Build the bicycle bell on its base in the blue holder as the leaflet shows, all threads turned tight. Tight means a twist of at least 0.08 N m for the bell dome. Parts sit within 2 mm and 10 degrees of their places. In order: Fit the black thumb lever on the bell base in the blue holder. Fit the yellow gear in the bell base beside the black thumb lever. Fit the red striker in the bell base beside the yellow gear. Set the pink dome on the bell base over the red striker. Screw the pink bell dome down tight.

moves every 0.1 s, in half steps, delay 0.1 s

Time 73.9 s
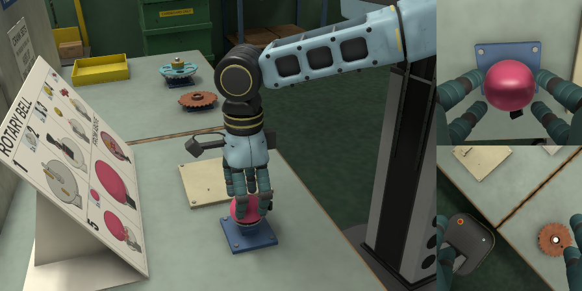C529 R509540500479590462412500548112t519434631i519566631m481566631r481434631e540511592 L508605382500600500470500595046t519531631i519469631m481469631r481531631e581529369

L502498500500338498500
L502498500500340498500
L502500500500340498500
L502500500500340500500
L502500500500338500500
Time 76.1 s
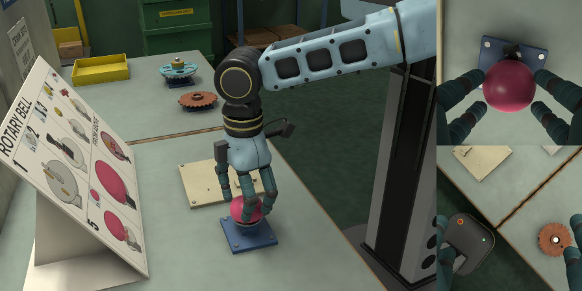C529 R509540500479590462412500548112t519434631i519566631m481566631r481434631e540511592 L508606382500600500545500410044t519530631i519470631m481469631r481530631e581529369

Li500505500m500506500r500494500
Lt500500499i500500499m500506500r500499500
Lt500498499i500503499m500503499r500497499
Lt500494499i500508499m500507498r500492498
Lt500492499i500511498m500509497r500488497
L502500500500514500500i500510498
L502500500500540500500
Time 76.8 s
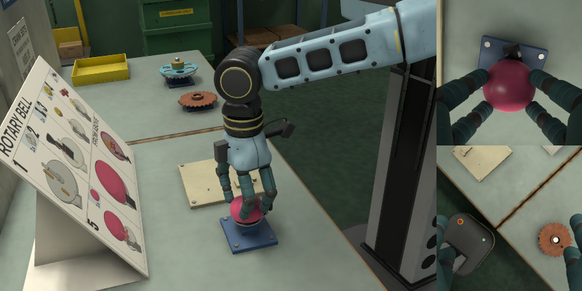C529 R509540500479590462412500548112t519434631i519566631m481566631r481434631e540511592 L508606382500600500544500410036t519525631i519473631m481476631r481525631e581529369

L502500500500576500500i500510498m500509498
L502500500500614500500
L504500501500640500500t500493498i500512497m500510497r500489497
L504500501500654500500t500492498i500513497m500511497r500488497
L504500499500658502500i500514496m500512496r500488496
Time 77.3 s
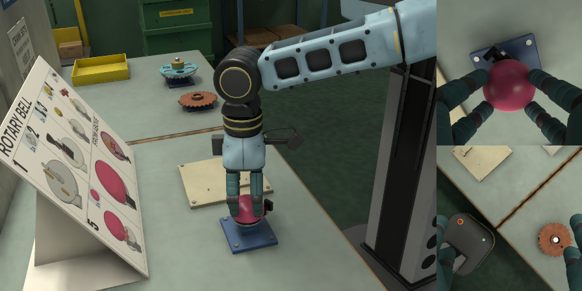C529 R509540500479590462412500548112t519434631i519566631m481566631r481434631e540511592 L508606382500600500482500402035t519525631i519473631m481476631r481524631e581530370

L502500498500660502500m500512497e496496501
L502500498500660502500t499492498
L502500498500662500500m500511497r500489497
L502500498500662500500t499496499i500508498m500506499r500494499
L502502498500662500500
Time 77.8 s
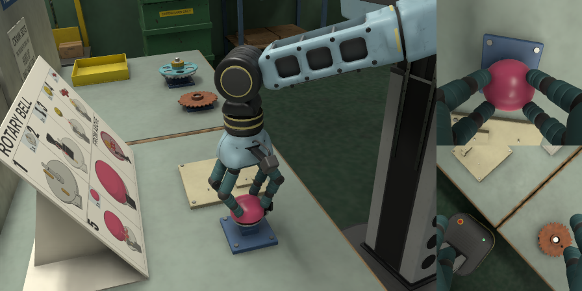C529 R509540501479590462412500548112t519434631i519566631m481566631r481434631e540511592 L508606383500600500404500472029t519522630i519477630m481478630r481521630e581529369

L502504498500660502500t500497499i500505499m500506498r500494498
L502504498500660502500t500496499i500507499m500508498r500492498
L502504498500660502500t500495499i500508498m500509497r500491497
L500504498500662500500i500509498m500510497r500490497
L500504498500662500500e495498503
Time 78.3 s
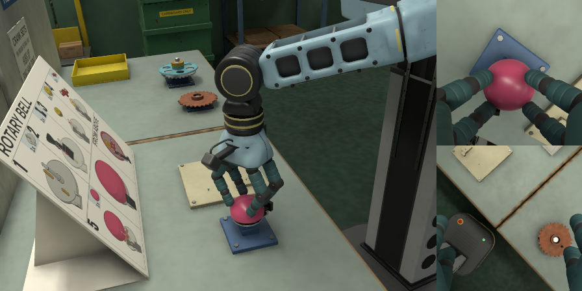C529 R509540500479590462412500548112t519434631i519566631m481566631r481434631e540511592 L509606383500600500432500573028t519522630i519477630m481478630r481522630e581529369

L500504498500662500500
L500504498502662502500
L500504498502662502500
L500504500502660502500
L500504500500660502500
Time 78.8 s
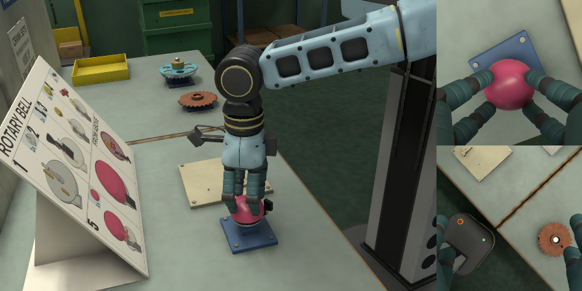C529 R509540500479590462412500548112t519434631i519566631m481566631r481434631e540511592 L509606382500600500536500593028t519522630i519478630m481479630r481522630e581529369

L500504500500648502500
L500504500500628500500
L500504500500594500500
L500504500500556500500
hold
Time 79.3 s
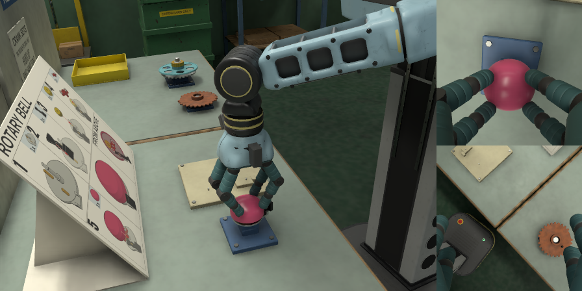C529 R509540500479590462412500548112t519434631i519566631m481566631r481434631e540511592 L509606382500600500595500531028t519522630i519478630m481479630r481522630e581529369

hold
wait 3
L502502500t500498500i500504499m500505499r500494499
L502500500t500504500i500497500m500497500r500503500
L502498500500494500500t500508501i500492501m500491501r500508501
L502498500500474500500t499509501i500490501m500489501r500510501
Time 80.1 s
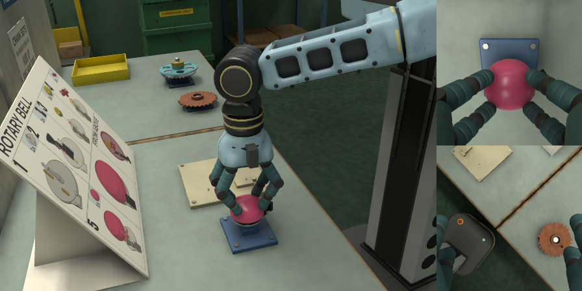C529 R509540500479590462412500548112t519434631i519566631m481566631r481434631e540511592 L508606382500600500597500524029t519523630i519478630m481479630r481522630e581529369

L502498500500446500500t499507501i500491501m500490501r500509501e496490501
L502496500500410500500t500503500i500496500m500496500r500505500
L502496500500382500500i500499500m500499500r500501500
L502496500500364500500
L502498500500356500500
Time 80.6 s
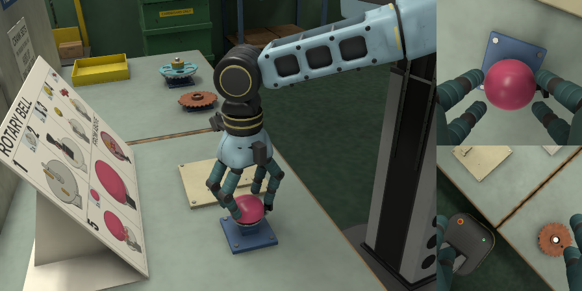C529 R509540500479590462412500548112t519434631i519566631m481566631r481434631e540512592 L508605382500600500580499560047t519532631i519468631m481469631r481532631e581528369

L502500500500354500500
L502500500500352500500
L502500500500352500500
L502500500500352498500
L502498500500352498500
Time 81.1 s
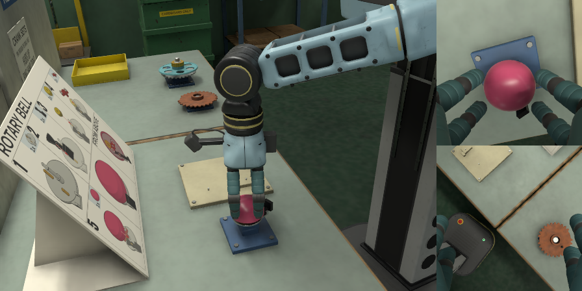C529 R509540500479590462412500548112t519434631i519566631m481566631r481434631e540512592 L508605382500600500492500600047t519532631i519469631m481469631r481531631e581529369

L502498500500352498500
L502498500498352500500
L504498501498352500500
L504500501498352500500e498496502
L502500500500352500500
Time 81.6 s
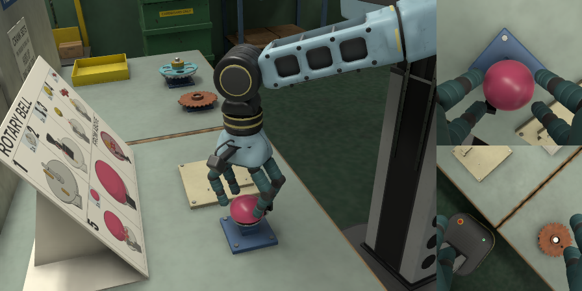C529 R509540500479590462412500548112t519434631i519566631m481566631r481434631e540512592 L508605382500600500411500546047t519532631i519469631m481469631r481531631e581529369

L502500500500352500500
L502498500500352500500
L502498500500352498500
L502498500500352498500
L502498500500352500500
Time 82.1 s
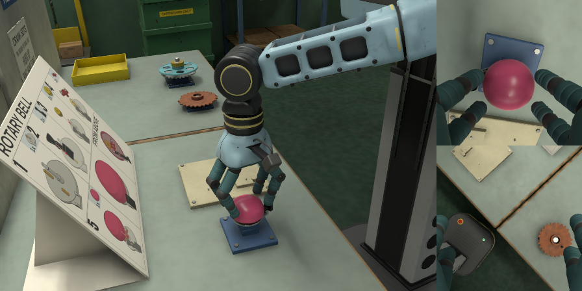C529 R509540500479590462412500548112t519434631i519566631m481566631r481434631e540511592 L508605382500600500415500448047t519532631i519469631m481469631r481531631e581529369

L502500500500352500500
L502500500500352500500e498496502
L502502500500356500500
L502502500500372500500
L502504498500396500500
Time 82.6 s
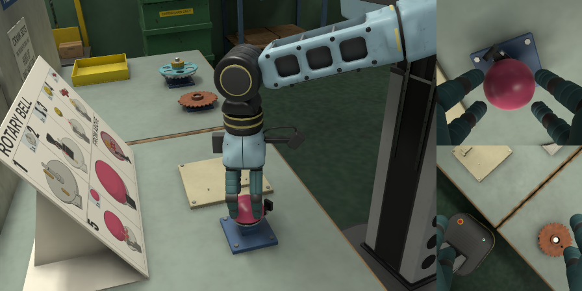C529 R509540500479590462412500548112t519434631i519566631m481566631r481434631e540511592 L508605382500600500499500400047t519532631i519469631m481469631r481531631e581529369

L502504498500432500500
hold
L502500500
hold
hold
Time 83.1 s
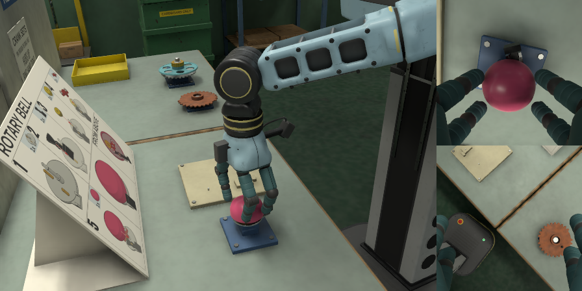C529 R509540500479590462412500548112t519434631i519566631m481566631r481434631e540511592 L508606382500600500546500411047t519532631i519469631m481469631r481531631e581529370

hold
Lt500495500i500505500m500505500r500495500
hold
Lt500495500m500505500r500495500
Lt500495500i500505500m500505500r500495500
Lt500495500m500505500r500495500
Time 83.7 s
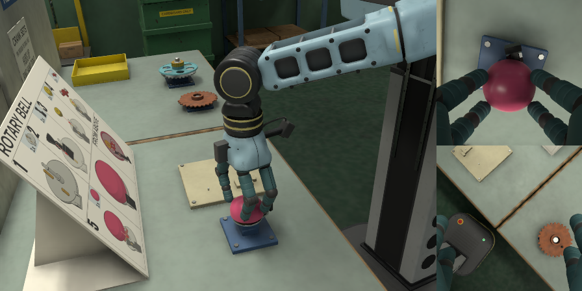C529 R509540500479590462412500548112t519434631i519566631m481566631r481434631e540511592 L508606382500600500546500411038t519527631i519473631m481473631r481527631e581529370

Lt500501500i500499500m500505500r500495500
Lt500498499i500503499m500503499r500496499
Lt500494498i500509498m500508498r500492498
Lt500493498i500511497m500509497r500491497
Li500509498
L502500500502514500500m500508498
L502500500502538500500i500507499r500493498
L502502500500570500500t500497500i500505499m500505499
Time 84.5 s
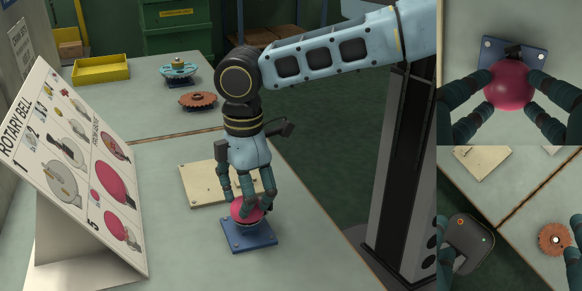C529 R509540500479590462412500548112t519434631i519566631m481566631r481434631e540511592 L508606382500600500544500410030t519523630i519477630m481478630r481523630e581529369

L502504500500604500500
L504504501500630500500
L504504499500644500500
L504504499500648502500
L502504498500650502500
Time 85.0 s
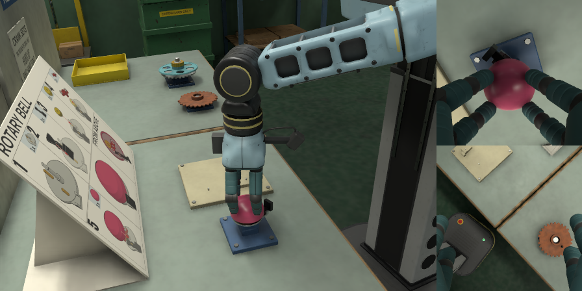C529 R509540500479590462412500548112t519434631i519566631m481566631r481434631e540511592 L508606382500600500479500402028t519522630i519478630m481479630r481521630e581529370

L502504498500650502500
L502504498500650500500e495496503
L502504498500650500500r500497499
L502504498500650500500
L502504498500650502500i500505499
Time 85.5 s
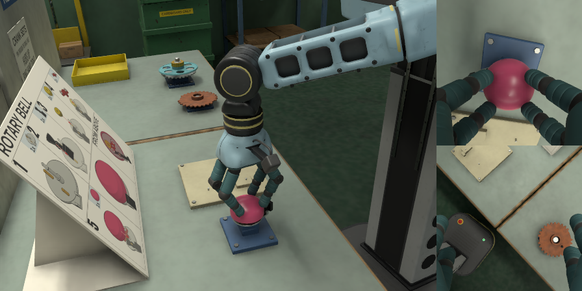C529 R509540500479590462412500548112t519434631i519566631m481566631r481434631e540511592 L508606383500600500405500467028t519522630i519477630m481479630r481520630e581529370

L502504498500650502500r500497500
L502504498500650502500
L502504498500650502500
L502504498500650502500
L502504498500650500500i500504499
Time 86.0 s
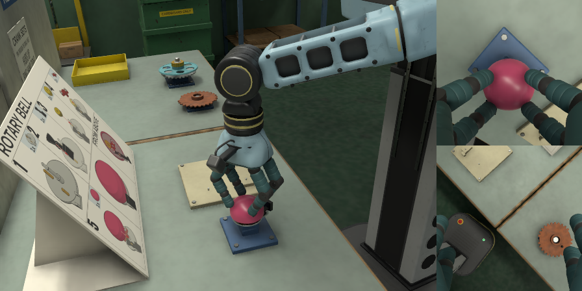C529 R509540500479590462412500548112t519434631i519566631m481566631r481434631e540511592 L508606383500600500423500564028t519522630i519478630m481479630r481520630e581529369

L502504498500650500500
L500504498500650500500
L500504498500640502500e496496501
L500504498500620502500
L502504500500592502500
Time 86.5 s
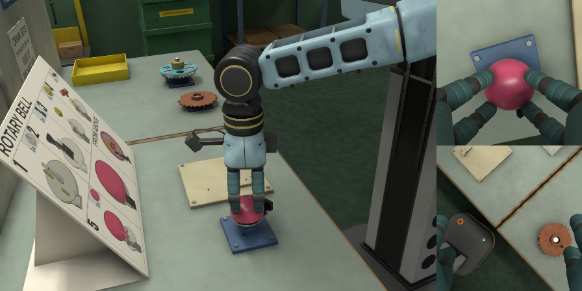C529 R509540500479590462412500548112t519434631i519566631m481566631r481434631e540511592 L509606382500600500514500599027t519522630i519478630m481479630r481521630e581529369

L500504500500566500500
L500504500500548500500
L500504500500538500500
L502504500500534500500
L502504500502532500500i500502500
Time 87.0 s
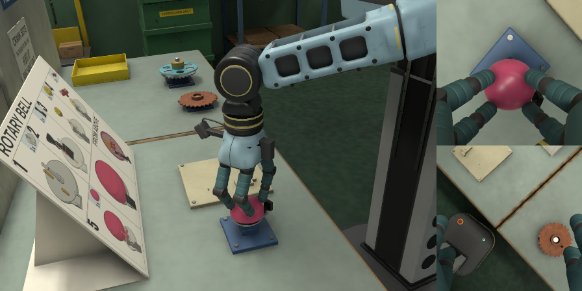C529 R509540500479590462412500548112t519434631i519566631m481566631r481434631e540511592 L508606382500600500559500581026t519522630i519479630m481480630r481521630e580529370

L502504500502532500500m500502500
L502504500500532500500
L502506500500532500500r500495499
L502506500500532500500
L502506500500530500500i500503499m500503499
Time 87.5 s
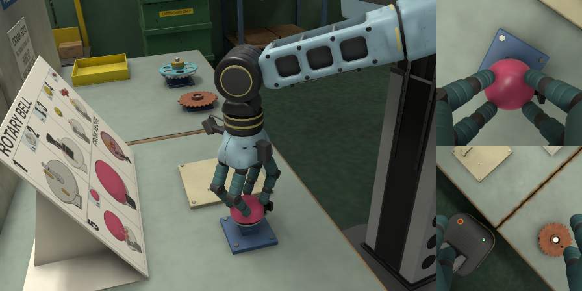C529 R509540500479590462412500548112t519434631i519566631m481566631r481434631e540511592 L509605382500600500575500567026t519521630i519479630m481480630r481521630e581529369

L502506500500524500500
L502506500500518500500
L502504500500514500500
L502504500500512500500
L502504500502512500500
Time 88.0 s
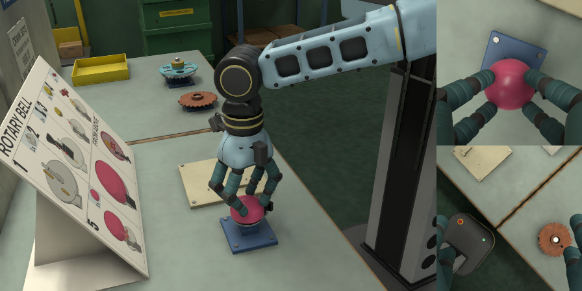C529 R509540500479590462412500548112t519434631i519566631m481566631r481434631e540511592 L509606382500600500584500554026t519521630i519479630m481480630r481521630e581529370

L502504500502510500500
L502506500500512500500
L502506500500512500500
L502504500500512500500
L502504500500512500500
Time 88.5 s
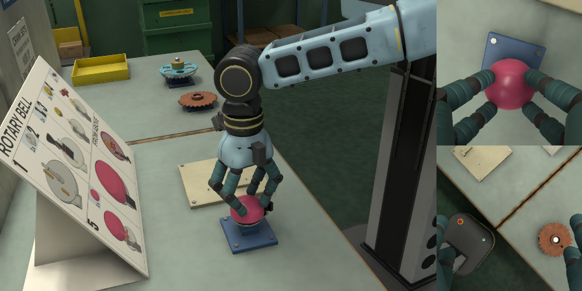C529 R509540500479590462412500548112t519434631i519566631m481566631r481434631e540511592 L509606382500600500588500548026t519521630i519479630m481480630r481521630e581529369

L502504500500512500500
L502506500500514502500
L502506500500520502500
L502506500500524500500
L502500500500498500500t499497499i500505499m500505499r500492498
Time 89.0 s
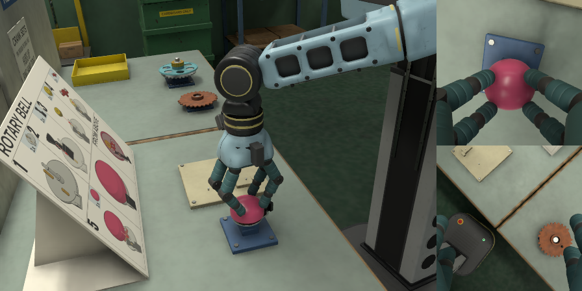C529 R509540500479590462412500548112t519434631i519566631m481566631r481434631e540511592 L508605382500600500591500541026t519521630i519479630m481480630r481522631e581529369

Li500507498m500507498r500491497
Lt499495499i500508498m500508498r500490497
hold
hold
hold
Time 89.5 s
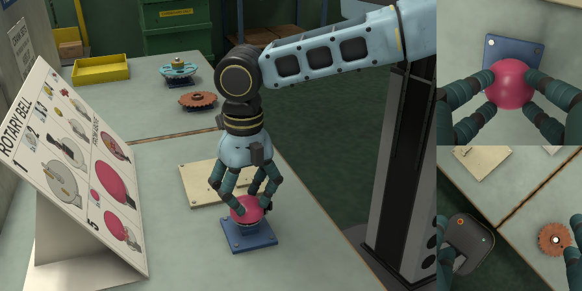C529 R509540500479590462412500548112t519434631i519566631m481566631r481434631e540511592 L508605382500600500591500542026t519521630i519479630m481480630r481522631e581529369

Lt499501500i500502500m500502500r500496499
L502498500t499512501i500490502m500489502r500510501
Lt499521501i500480502m500479502r500520501
Lt500520501i500478501m500477501r500522501
Lt500512500i500485500m500484500
Lm500493499r500507499
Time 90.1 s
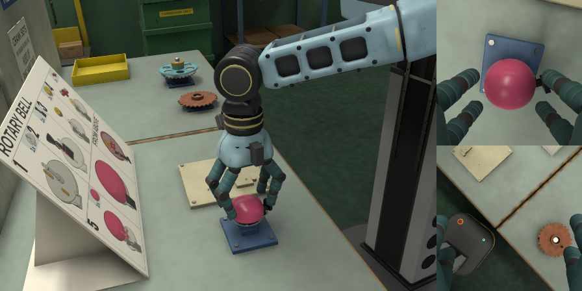C529 R509540500479590462412500548112t519434631i519566631m481566631r481434631e540511592 L508605382500600500591500542063t519541632i519461632m481461632r481539632e581529369

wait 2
L502498498
L502496498
L502488498
L502476500
L504456501499500504500
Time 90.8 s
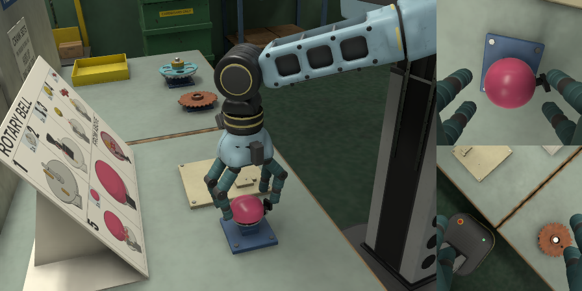C529 R509540500479590462412500548112t519434631i519566631m481566631r481434631e540512592 L508605382500600500591500542070t519543631i519457631m481457631r481543631e581529369

L508436503497500508500
L519422505493500517500
L533416512489500527500
L550418517485500538500
L565424523484500544500
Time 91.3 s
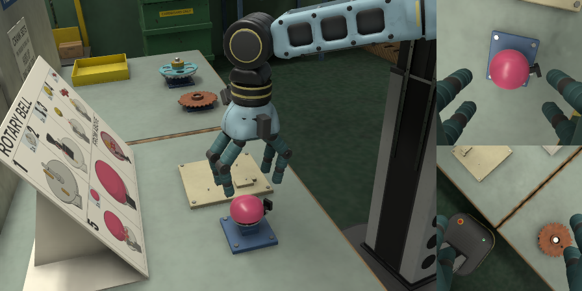C529 R509540500479590462412500548112t519434631i519566631m481566631r481434631e540512592 L510593383492600497591509541070t519543631i519457631m481457631r481543631e587523365

L573432527484500544500
L574440529487500540500
L561452525491500531500
L546466518495500519500
L527482511496500510500
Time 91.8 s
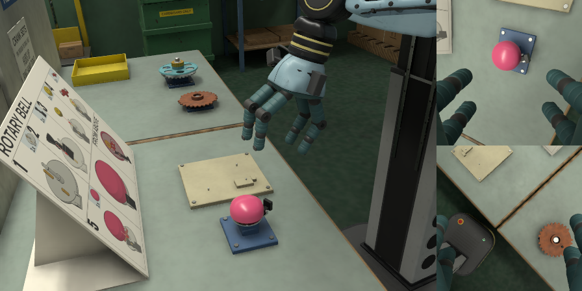C529 R509540500479590462412500547112t519434631i519566631m481566631r481434631e540511592 L522579387464592486584538539070t519543631i519457631m481457631r481543631e608519357

L513492506
hold
hold
hold
hold
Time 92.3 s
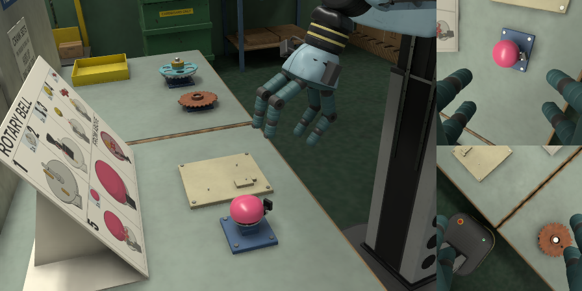C529 R509540500479590462412500548112t519434631i519566631m481566631r481434631e540511592 L525577389460591485582542538070t519543631i519457631m481457631r481543631e612519357

hold
hold
hold
hold
hold
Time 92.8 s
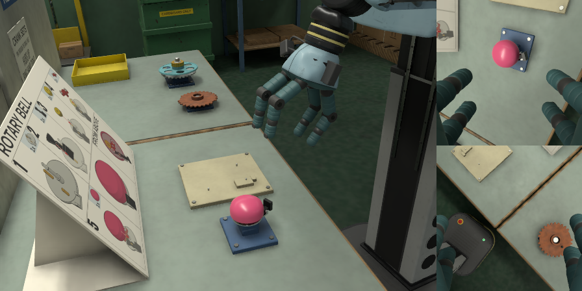C529 R509540500479590462412500548112t519434631i519566631m481566631r481434631e540511592 L525577389460591485582542538070t519543631i519457631m481457631r481543631e612519357

hold
hold
hold
hold
hold
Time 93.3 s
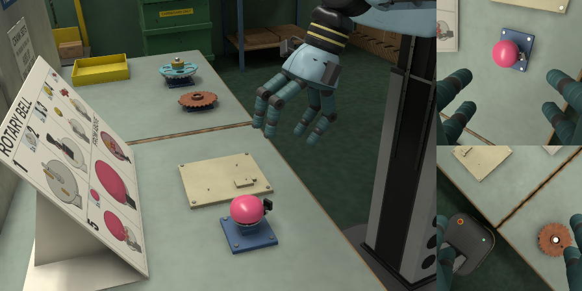C529 R509540500479590462412500548112t519434631i519566631m481566631r481434631e540511592 L525577389460591485582542538070t519543631i519457631m481457631r481543631e612519357

done
